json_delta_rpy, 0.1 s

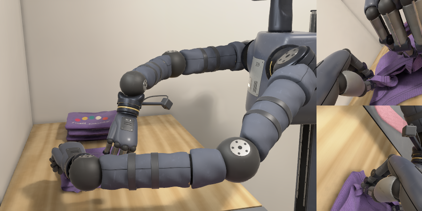R 537 240 846, 30 -18 -94, -7 97 -21, 0, tips 13 42 124, 22 48 125, 4 51 127, -13 47 122, -28 49 109. L 664 261 846, 33 -58 -74, -27 69 -67, 0, tips 14 -40 125, 21 -52 126, 3 -51 127, -13 -47 121, -27 -49 109. Base. Camera 447 1150 1226, -1 -97 -23, -100 2 -2

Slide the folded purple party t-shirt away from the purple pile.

{"right": {"position": {"x": -0.2, "y": 0.3, "z": -1.5}}, "left": {"position": {"x": 0.4, "y": 0.5, "z": -1.3}}}
